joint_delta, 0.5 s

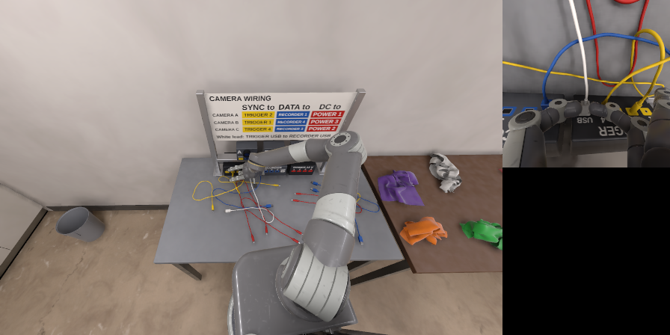R joints 38 82 53 101 -129 46 -19, 687 56 51, 40 8 -91, 3 99 10, 10, tips 0 -19 158, 30 118 163, 0 14 160, -30 126 155. Torso joints 924. Base. Camera 14 146 987, 61 -9 -79, -14 -99 0

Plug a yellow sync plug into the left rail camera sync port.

R582450513641424520564517t500492500i500505495m500510500r500500501 T502
